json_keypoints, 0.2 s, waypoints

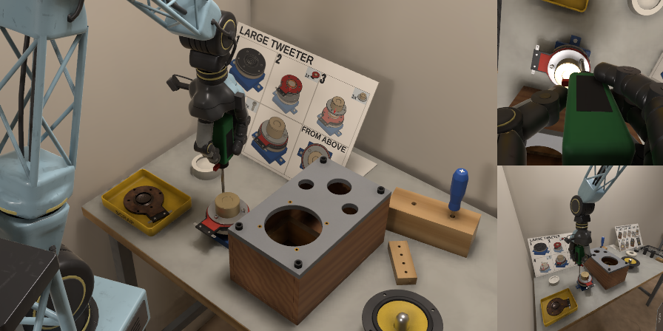R 557 -104 220, 4 -2 -100, 99 -16 4, 36, tips 0 -23 177, 30 23 180, 0 36 179, -30 17 178. Camera -487 -548 1125, 72 26 -65, 33 -94 -2
{"arm": {"points": [552.1, -101.5, 339.5, 529.1, -99.4, 218.4, 584.1, -108.0, 220.7], "thumb": [0.0, -22.8, 177.0], "index": [30.3, 23.0, 179.8], "middle": [0.0, 36.2, 178.8], "ring": [-30.3, 16.8, 177.8]}}

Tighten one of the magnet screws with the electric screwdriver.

{"arm": {"points": [551.3, -100.4, 339.5, 535.7, -99.4, 218.8, 576.3, -105.8, 220.4], "thumb": [0.0, -1.8, 169.2], "index": [30.3, 14.7, 177.2], "middle": [0.0, 13.6, 172.8], "ring": [-30.3, 16.7, 177.5]}}
